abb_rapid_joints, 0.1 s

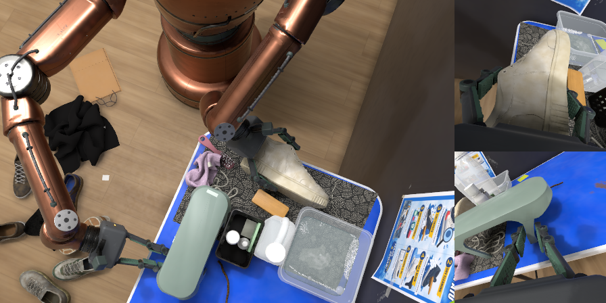R joints 70 83 -52 70 150 -50 -59, 831 -435 762, 57 69 -45, 70 -69 -19, 24. L joints 140 10 -120 72 -90 80 -58, 728 -50 761, 62 48 -62, 61 -80 -1, 119. Torso joints 129. Camera 850 -271 1738, -22 9 -97, 38 92 0
T_ROB_R: MoveAbsJ [70.0,83.0,-52.5,69.8,149.9,-50.3,-59.0], vmax, fine, tool0;
T_ROB_R: g_MoveTo 24.0;
T_ROB_L: MoveAbsJ [140.3,10.1,-120.4,71.6,-89.9,79.6,-58.1], vmax, fine, tool0;
T_ROB_L: g_MoveTo 119.4;
Set_torso [128.9];

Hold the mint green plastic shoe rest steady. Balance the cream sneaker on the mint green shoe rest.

T_ROB_R: g_MoveTo 0.4;
T_ROB_L: MoveAbsJ [143.7,12.7,-118.6,71.9,-88.2,81.6,-61.6], vmax, fine, tool0;
T_ROB_L: g_MoveTo 109.8;
